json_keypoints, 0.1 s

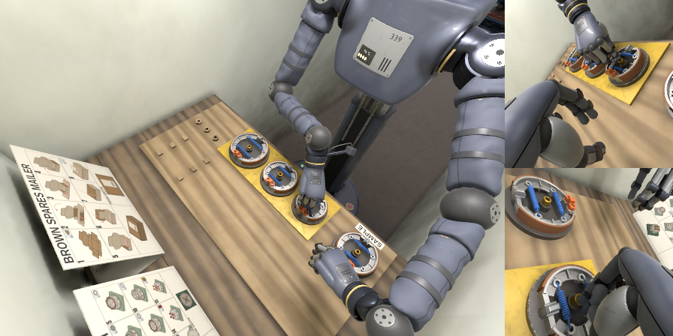R 407 120 71, 3 4 -100, 70 71 5, 0, tips 21 44 80, 18 44 123, 6 43 74, -10 40 67, -23 39 60. L 564 272 145, 2 -24 -97, 44 87 -21, 31, tips 15 -24 124, 24 -70 125, 7 -70 126, -10 -40 66, -22 -39 60. Base. Camera 806 239 800, -39 -40 -83, -75 66 3
{"right": {"points": [402.9, 115.7, 191.3, 399.7, 113.3, 70.9, 413.7, 127.5, 72.0], "thumb": [21.3, 43.7, 80.4], "index": [18.0, 44.2, 123.3], "middle": [6.1, 43.4, 74.0], "ring": [-10.2, 40.1, 66.6], "little": [-22.5, 38.7, 59.6]}, "left": {"points": [562.0, 301.1, 261.4, 575.2, 294.7, 139.6, 552.6, 249.8, 150.4], "thumb": [15.4, -23.6, 124.3], "index": [23.7, -69.7, 125.3], "middle": [6.8, -70.1, 125.7], "ring": [-9.8, -40.2, 65.8], "little": [-21.6, -39.1, 59.7]}, "base": [0.0, 0.0, 0.000]}

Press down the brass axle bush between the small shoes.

{"right": {"points": [403.0, 112.2, 177.2, 398.8, 108.3, 57.0, 412.9, 122.5, 57.7], "thumb": [21.3, 44.4, 80.6], "index": [17.0, 48.2, 124.3], "middle": [6.1, 43.4, 73.9], "ring": [-9.7, 40.4, 67.3], "little": [-22.5, 38.0, 60.0]}, "left": {"points": [563.2, 301.4, 260.5, 576.2, 294.9, 138.7, 553.6, 250.1, 149.5], "thumb": [15.5, -23.5, 124.3], "index": [23.6, -69.1, 125.3], "middle": [6.8, -70.2, 125.6], "ring": [-9.8, -40.2, 65.1], "little": [-21.4, -39.1, 59.7]}}
